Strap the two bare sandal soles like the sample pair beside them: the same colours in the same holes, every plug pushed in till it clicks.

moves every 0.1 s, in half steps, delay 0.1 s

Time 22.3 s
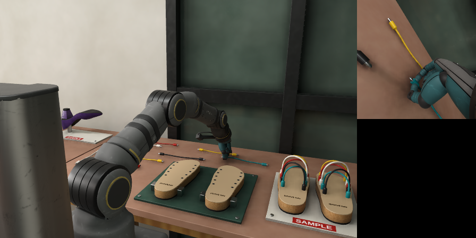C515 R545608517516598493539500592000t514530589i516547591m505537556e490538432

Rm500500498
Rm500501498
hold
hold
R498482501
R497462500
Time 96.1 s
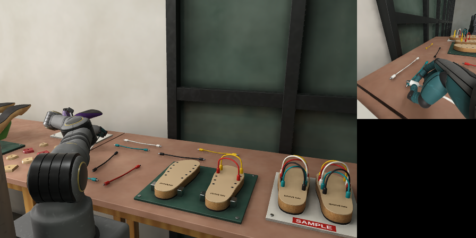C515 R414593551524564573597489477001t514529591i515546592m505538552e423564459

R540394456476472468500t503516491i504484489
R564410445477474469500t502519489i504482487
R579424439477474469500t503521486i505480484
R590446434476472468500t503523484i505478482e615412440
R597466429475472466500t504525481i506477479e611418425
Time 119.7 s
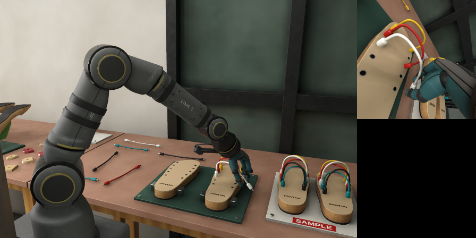C515 R546597445521596480568500573013t513522604i513558605m505537561e460510404

R501498502m500500501
R503492500t500501500
R505486496
R508470491
R512460489
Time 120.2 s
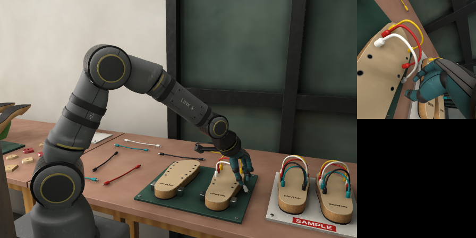C515 R547595444521596480568500573013t513521604i513557605m505536562e460509404

R512458489
R511466492
R506480495
hold
hold
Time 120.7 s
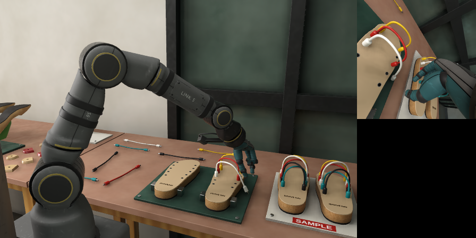C515 R549588442521596480568500573013t513521604i513557605m505536562e459508402

hold
R501500502500498500500t500503500i500498500
R501500504501496502500t500502500
R502500506504492505500t501510498i501491498m500500498
R502500509505488506500t500502500i500497500m500500501
R502502509506486508500t500507498i500493498m500500499
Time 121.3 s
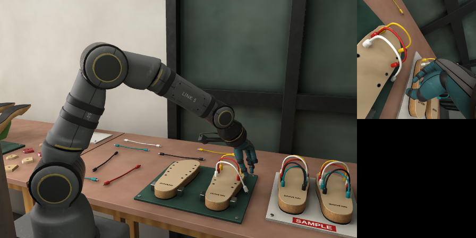C515 R549588443520596482566500575005t513527604i514552604m505536561e459509401

R503502510509484508500t499497501i499502501m500500501
R502506513510480510500t500505499i500496499m500500499
R503510515511478512500t500497501i500503501m500500501
R504520512510482510500
R504530509508488507500
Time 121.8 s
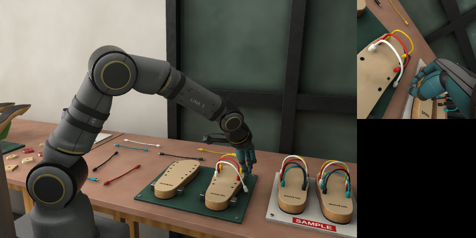C515 R549590446514599491554500584004t513527604i513552605m505536562e466512396

R501532504
R500528503
Rt500499500
R500508500
hold
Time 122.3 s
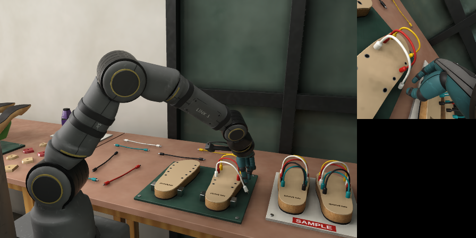C515 R549595447513599493552499586007t513526604i513553605m505536563e469514395

hold
hold
R498508504
R495518506
R492524509500498500500
R489522508t500502500i500499500
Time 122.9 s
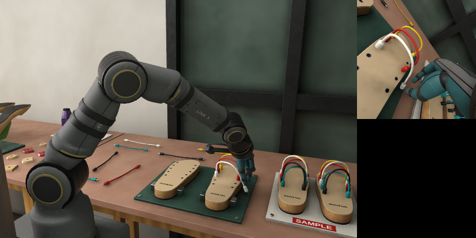C515 R548598447513599493552499586007t513525604i513553605m505536563e470514395

R489518508t500504500i500497500
R489514508t500504500
Rt500504500i500497500
Rt500504500i500496500
Rt500504500
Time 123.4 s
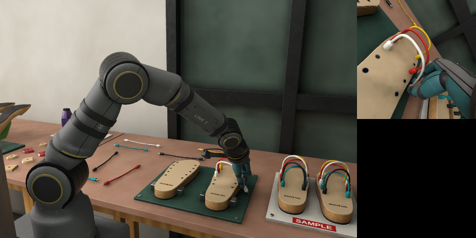C515 R546601449513599493551499586001t513530604i513550605m505536563e470514395

Rt499504500i500496500
Rt499504500i500496500
Rt500504500i501495500
Rt500505500i501494500
R498496501t500507500i501494499
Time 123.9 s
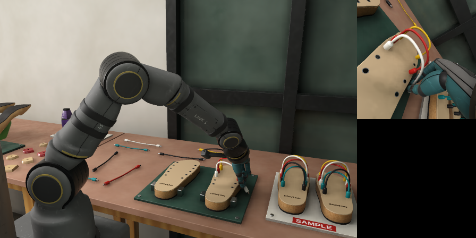C515 R546601449513599493551499586000t513532605i514546606m505536563e470514395

R500482503501500502500t500509499i501493498
R500464503502498506500t500510497i501491497
R502440503504498509500t501519493i503480492m500500498
R505424506505496514500t503527488i506472486m500500497
R519424516511494522500t501523491i504476489
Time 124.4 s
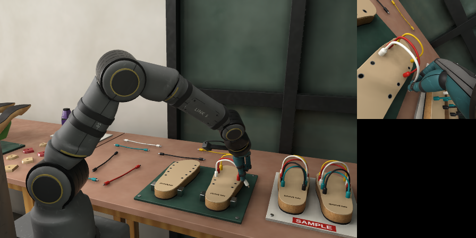C515 R546594449510599495550499586000t514535606i514545606m505537562e469513395

R533440528514492529500t500515495i503483494m500500497
R538468542518488539500m500500497
R533490548520486545500
R512514541524486549500m500500497
R494530529524486549500
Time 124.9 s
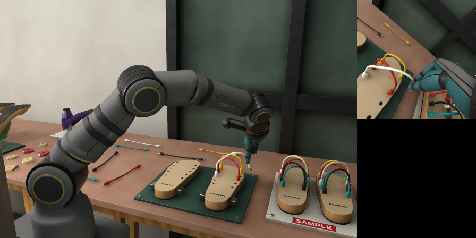C515 R551584457483598506543502590000t513536606i513546606m505537557e479521397

R483534517521488542500t501518493i504480492m500500497
R486530511517490533500t501520492i504478490
R492518506t502523491i505476489m500500498
Rt501521492i504478490m500501498
R498502501501500502500t500515495i503483494
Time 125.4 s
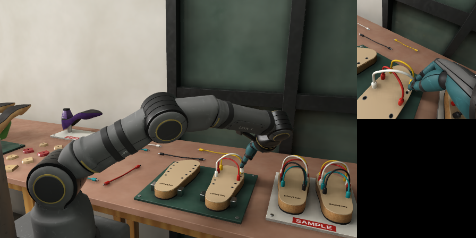C515 R548590461458589516536501593000t514536606i514546606m505537554e490536398

hold
hold
hold
R498502497
R495504494
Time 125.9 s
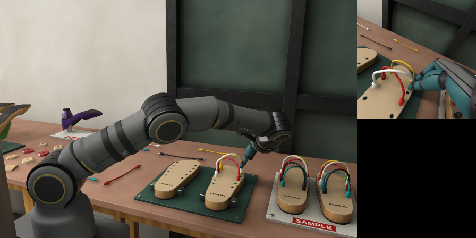C515 R548591461457589516536500593000t513536606i513546606m505538553e490536398

R495506494
R496508498
R498510501
R500510503
R499510506
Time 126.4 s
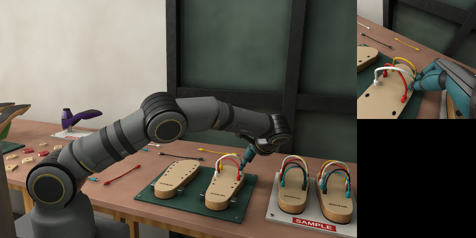C515 R547592460457589516536500593000t513536606i513546606m505538553e490536397

R498510507t501517493i504480492
Rt501520492i504478490
R498508504t502522491i505476489
Rt501525489i505474487
Rt501519493i504479491m500500501
